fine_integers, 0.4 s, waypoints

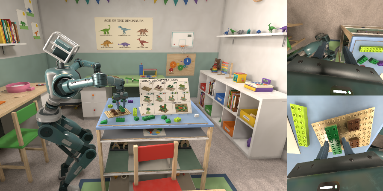R 439 -223 58, 1 -1 -100, -100 -7 0, 41. L 328 251 132, -1 1 -100, 87 -49 -1, 54. Base. Camera 114 -1513 584, 36 88 -31, 93 -38 0
43891,-22250,5762,22956,-21424,138,4147,32827,25085,13179,-27082,-15743,69,5442,0,0,0

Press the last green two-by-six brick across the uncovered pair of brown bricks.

43891,-22250,8762,22953,-21434,-24,4142,32855,25172,13129,-27169,-15636,94,5442,-2,0,-4
